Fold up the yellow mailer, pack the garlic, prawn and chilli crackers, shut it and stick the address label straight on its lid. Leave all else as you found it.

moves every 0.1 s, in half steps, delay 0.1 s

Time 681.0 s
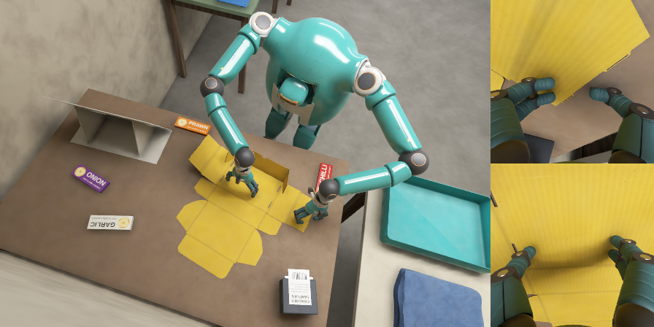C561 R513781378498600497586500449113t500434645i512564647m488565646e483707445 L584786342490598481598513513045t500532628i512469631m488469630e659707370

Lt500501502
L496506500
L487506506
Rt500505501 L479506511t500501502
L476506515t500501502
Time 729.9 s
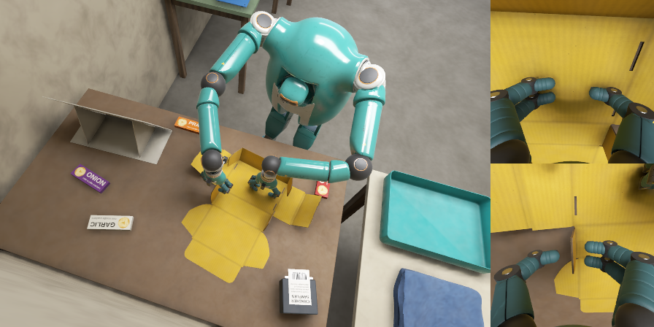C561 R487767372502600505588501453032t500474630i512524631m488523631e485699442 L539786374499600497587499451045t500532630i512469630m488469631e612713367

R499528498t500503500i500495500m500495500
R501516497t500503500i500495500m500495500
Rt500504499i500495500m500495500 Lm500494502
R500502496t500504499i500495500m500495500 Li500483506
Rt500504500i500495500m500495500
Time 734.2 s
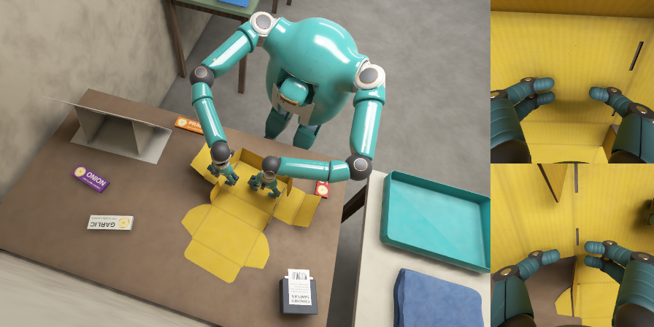C561 R492775383502600503588500452033t500474631i512524631m488524631e474701451 L539786374499600497587499451046t500532630i512468630m488468631e612713367

R473498453t500500499 Lt500499500i500500501m500502500
R477500460 Lt500496499i500504500m500504499
R486502471 Li500504500
R492502484
Lt500499501i500501502m500501501
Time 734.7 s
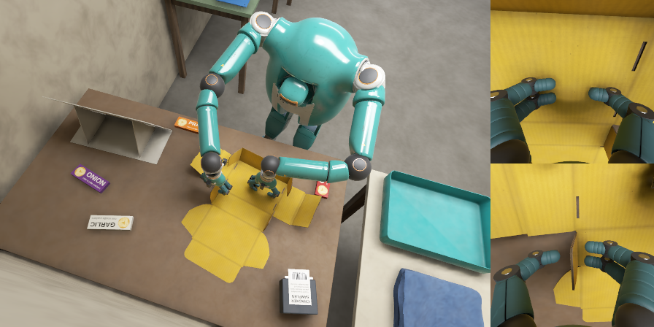C561 R486773373503600505588500452033t500474630i512525631m488524631e484702443 L538786374500600497587499451042t500530628i512471628m488471629e611713367

Lt500500501i500500502m500500501
Li500499502
Lt500501501m500499501
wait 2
Lm500499502
R500504500 Lt500502502
Li500498503
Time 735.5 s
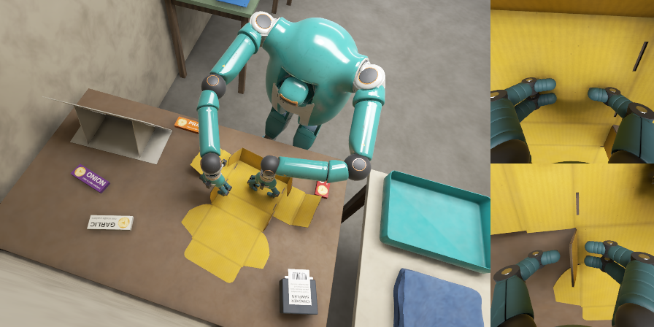C561 R486773372503600504588500452033t500474630i512525631m488524631e485701443 L538787374500600497587499451042t500530628i512471628m488471629e611713367

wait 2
R502504499t500505500i500495500m500495500
R503504498
R502504499i500495500m500495500 Lm500498502
R502504499t500503500i500495500m500495500
R502504499i500495500m500495500
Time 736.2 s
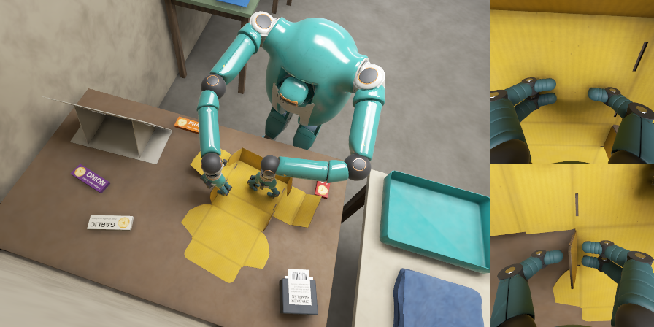C561 R487773372503600504588500452024t500479630i512520631m488520631e485702443 L538787374500600497587499451042t500530628i512471628m488471629e611713367

Rt500503500i500495500m500495500
Rt500503500i500495500m500495500
Rt500504500i500495500m500495500
Rt500504500i500495500m500495500
Rt500504500i500495500m500495500
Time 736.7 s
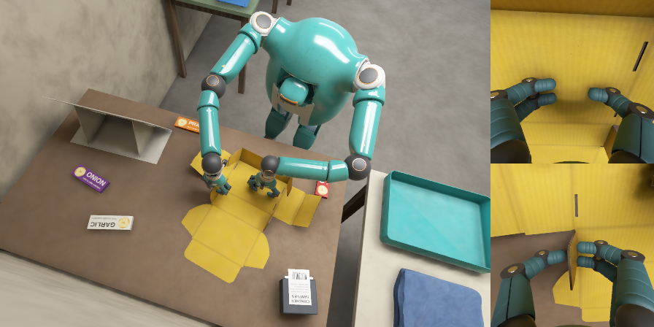C561 R487774372503600504588500452013t500483630i512513631m488513631e485702443 L538787374500600497587499451042t500530628i512471628m488471629e611713367

Rt500504500i500495500m500495500
Rt500505500i500495500m500495500
Rt500505500i500495500m500496500
Rt500502499m500499499
R503500498t500504496i500497497m500496497
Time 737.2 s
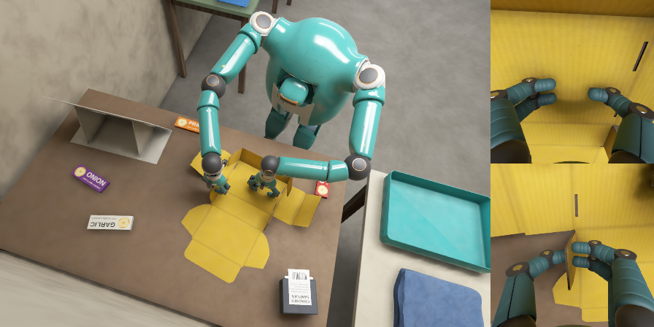C561 R487774372503600504588500452001t500489631i512506631m488506631e485702443 L538787374500600497587499451042t500530628i512471628m488471629e611713367

R507500496t500508493i500493495m500492495
R506498498495500503500t500512491i500491493m500490494
R505496504488500507500e463484524
R502494511479500511500t500512493i500490494m500490494
R504494514474500514500
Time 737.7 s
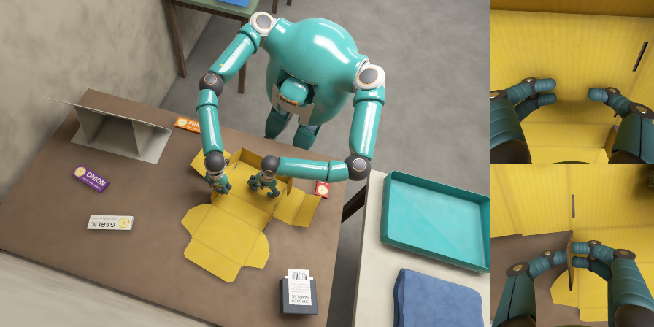C561 R488773372500600500588500453000t500490629i512506630m488505630e481701445 L538787374500600497587499451042t500530628i512471628m488471629e611713367

R506496517472500515500
R509496518469500515500m500489493
R509498518469500515500
R510502520470500516500
R513506520472500515500
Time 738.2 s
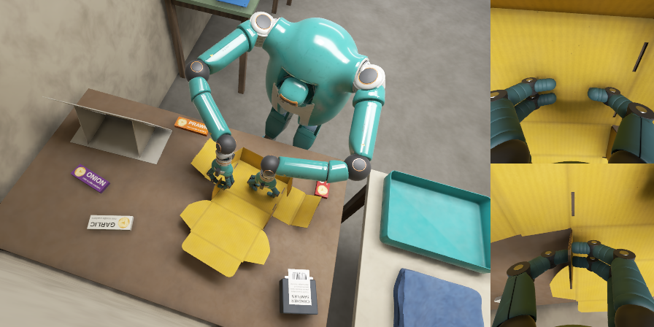C561 R490772376486595473588500452000t500490630i512506630m488505631e468697457 L538787374500600497587499450041t500530628i512471628m488471629e611713367

R514510522475500513500
R513514525485500507500
R512516523498500501500
R508516516
Re500498500
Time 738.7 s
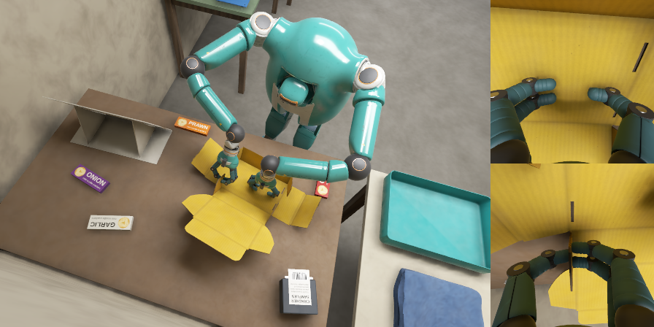C561 R492773380477587456588499452000t500490629i512505631m488505630e464699462 L538787374500600497587499450041t500530628i512471628m488471629e611713367

hold
hold
R506514513504502500500
R509518522508504497500
R514526526516504492500
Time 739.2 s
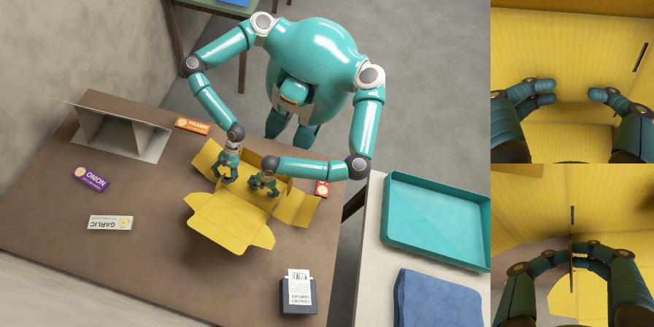C561 R493773381477587457588500452000t500490629i512505631m488505630e464698462 L538787374500600497587499450041t500530628i512471628m488471629e611713367

R517532527526502486500
R518536522531500482500i500490492m500490495
R518538517534500483500
R517542513536500482500
R517542508533500481500
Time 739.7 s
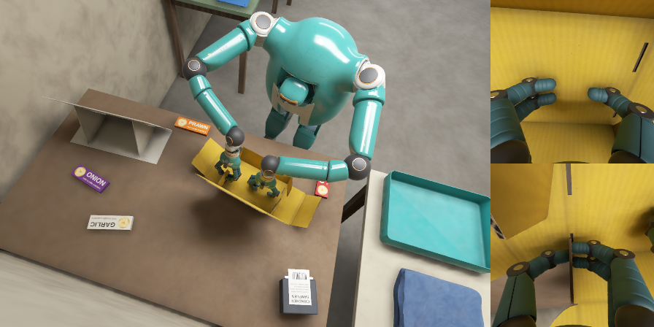C561 R497779387487596477587500451000t500490629i512506631m488505629e467700459 L538787374500600497587499450041t500530628i512471628m488471629e611713367

R512534504520500487500
R507526500
R504524500503498498500t500511493i500488491m500492496
R504528500
Rt500512493i500489494m500491496
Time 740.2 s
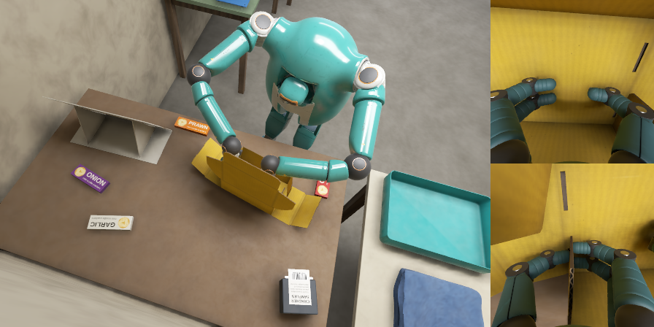C561 R499784388495599491587500450000t500490628i512506630m488504629e470703456 L538787374500600496587499450041t500530628i512471628m488471629e611713367

hold
hold
Rt500512494i500491496m500492497 L508500497
Rt500511495m500493497 L508476502
R503520501i500491497 L507440507
Rt500510495i500492497 L506408513t500501500
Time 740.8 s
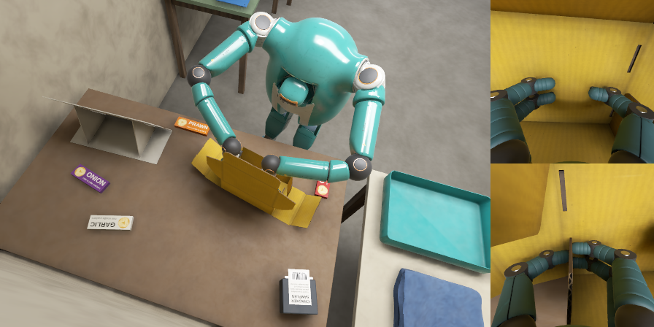C561 R499785388495600491587500450000t500489628i512506629m488504629e470704456 L540785375501600497587498451045t500531629i512469630m488469630e612713366

Rm500494497 L518412531498502501500
Rt500510495 L529428550496502505500
L542448566496504505500
L549466578495504503500
L551488584e512496497
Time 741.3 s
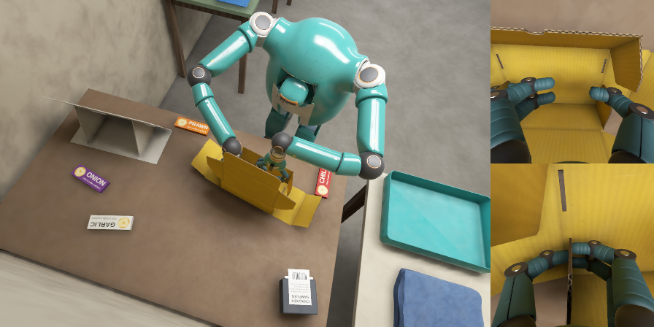C561 R499785388495600491587500450000t500489628i512506629m488503629e470704456 L546763385497600493586499449046t500532629i512469631m488469631e618703363

L550508582500500500500
L541532569
L529548550
L510550520
L494540490
